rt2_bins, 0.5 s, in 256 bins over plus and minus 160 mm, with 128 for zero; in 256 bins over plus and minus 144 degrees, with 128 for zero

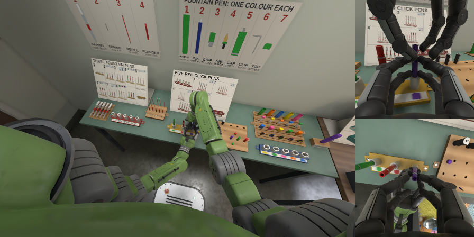R 508 3 101, 0 0 -100, 19 -98 0, 18, tips 19 -17 147, 18 17 146, -18 17 146, -18 -17 147. L 518 7 54, 99 -15 -2, -15 -99 0, 8, tips 19 12 146, 18 -12 146, -18 -12 146, -18 13 146. Base. Camera 99 15 838, 51 11 -85, 22 -98 0

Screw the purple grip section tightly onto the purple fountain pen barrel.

0 131 122 127 128 128 152 217 128 128 128 128 128 128 128 128 128 128 128 128 128 128 128 128 128 128 255 128 128 128 128 128 128 128 128 128 128 128 128 128 128 128
